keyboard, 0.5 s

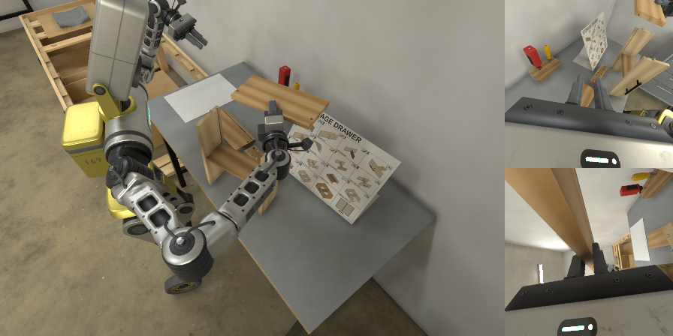R 58 547 624, -1 2 100, 11 99 -2, 15. L -197 590 1044, 77 46 -44, -50 0 -87, 20. Base. Camera 1001, 0 80 60, 100 0 0

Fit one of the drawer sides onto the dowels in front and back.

R> a2 f5 w5 q3 j5 x15
